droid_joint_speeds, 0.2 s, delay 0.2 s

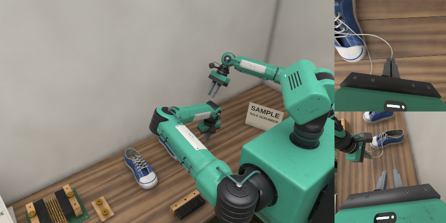R joints 82 46 -75 72 -69 82 -65, 709 -271 255, 1 54 -84, 100 -1 1, 19. L joints 92 -3 -113 78 -90 64 69, 584 -137 91, 13 -4 -99, -23 -97 1, 2. Torso joints 639. Base. Camera -200 650 1073, 67 -46 -59, -58 -81 -3

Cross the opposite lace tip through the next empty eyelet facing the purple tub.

[0.01, 0.05, 0.02, 0.00, 0.03, 0.05, -0.03, 0.83, -0.09, -0.08, 0.00, -0.10, 0.06, 0.05, 0.65, 1.00, 0.000, 0.000, 0.000, 0.00]
